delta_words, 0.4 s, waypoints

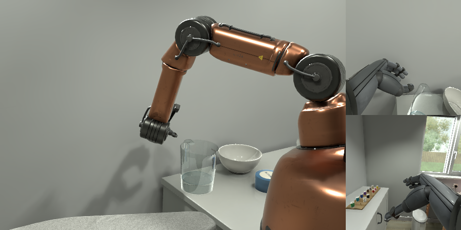R 795 454 1468, 5 57 82, 92 -35 19, 81, tips 13 -10 103, 18 89 104, 3 90 105, -11 90 102. L 17 656 1693, 62 49 61, 72 -4 -69, 25, tips 13 -20 104, 18 -58 106, 3 -58 105, -10 -59 102. Camera 1632, 1 33 94, 100 -4 0

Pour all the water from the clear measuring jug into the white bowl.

R right 0 L right 5 down 21 away 13 tipaway 5 ccw 1 tipright 4 close 14t501488498i500508499m500505499r500503500
